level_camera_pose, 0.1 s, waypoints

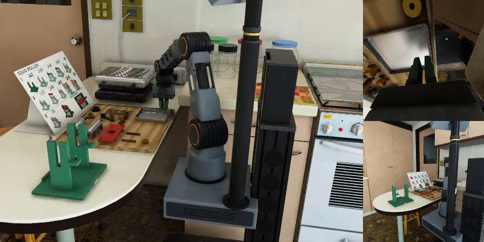R -67 607 1648, 0 100 0, 99 0 -17, 9. Base. Camera 1436, 1 38 93, 100 -2 0
R483652662500600500599500483009 B500500500

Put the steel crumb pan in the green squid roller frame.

R474652666501600499598499481022
